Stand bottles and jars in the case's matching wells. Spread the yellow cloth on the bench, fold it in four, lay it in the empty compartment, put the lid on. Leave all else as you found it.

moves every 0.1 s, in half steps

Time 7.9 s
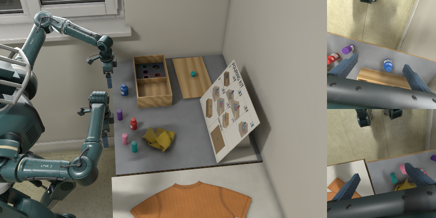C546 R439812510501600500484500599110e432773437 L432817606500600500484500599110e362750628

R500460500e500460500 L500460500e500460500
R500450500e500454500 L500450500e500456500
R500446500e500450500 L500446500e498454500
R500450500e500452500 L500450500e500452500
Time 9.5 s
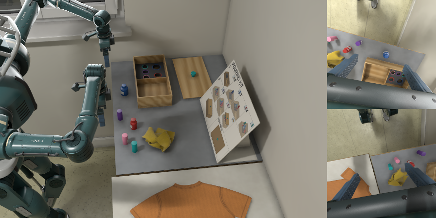C546 R439779510501600500484500599110e432739437 L432785606500600500484500599110e362716628

hold
R500498500
hold
B503501500
B512503501
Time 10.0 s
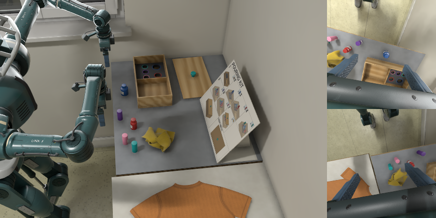C546 R439779510501600500484500599110e432739437 L432785606500600500484500599110e362716628

B525507503
B539510505
B549513506
B557515506
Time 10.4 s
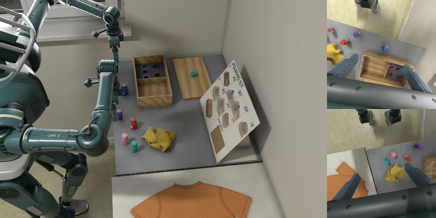C546 R452779518501600500483500598110e447739444 L445784614500600500483500598110e375716635

B560516507
B561516507
B558516507
B553514506
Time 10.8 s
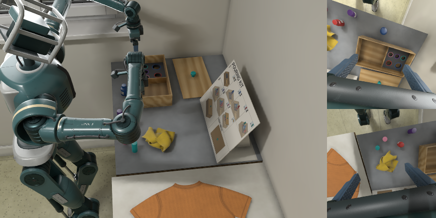C546 R476779531501600500481500598110e472739458 L467785627500600500481500598110e396716647

B544512505
B533509503
B520505502
hold
